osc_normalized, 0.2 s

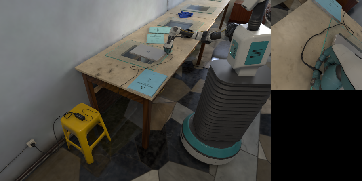R 450 -474 793, -3 2 -100, 50 87 0, 0, tips 18 36 107, 20 54 108, 6 46 62, -10 44 56, -22 42 51. Base. Camera 671 1032 1579, 6 -76 -65, -100 -7 -2

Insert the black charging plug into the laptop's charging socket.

[0.004, 0.002, -0.013, 0.004, 0.007, -0.010, 0.99, 0.000, 0.000, 0.000, 0.000, 0.000, 0.000, 0.000, 0.000, 0.000, 0.000, 0.000, 0.000, 0.000, 0.000, 0.000, 0.000, 0.000, 0.000]
